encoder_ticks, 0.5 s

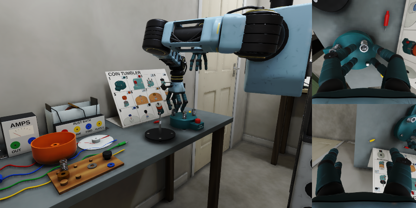R joints 109 63 -92 102 -78 103 131, 459 -297 273, 0 0 -100, 0 100 0, 112, tips 19 -66 131, 19 66 131, -19 66 131, -19 -66 131. L joints 94 9 -107 87 -85 74 56, 446 -27 86, 1 0 -100, 94 -35 1, 33, tips 18 25 131, 19 -25 131, -19 -24 131, -19 24 131. Torso joints 688. Base. Camera -21 740 321, 60 -77 -23, -79 -61 -1
3284,2762,1003,3210,1156,3215,3533,112,19,-66,131,19,66,131,-19,66,131,-19,-66,131,3123,2151,829,3034,1083,2884,2685,33,18,25,131,19,-25,131,-19,-24,131,-19,24,131,688,0,0,2048

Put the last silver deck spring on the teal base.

3284,2761,1003,3210,1156,3215,3534,112,19,-66,131,19,66,131,-19,66,131,-19,-66,131,3211,2334,864,3160,1139,2954,2773,37,18,27,131,19,-27,131,-19,-26,131,-19,26,131,688,0,0,2048
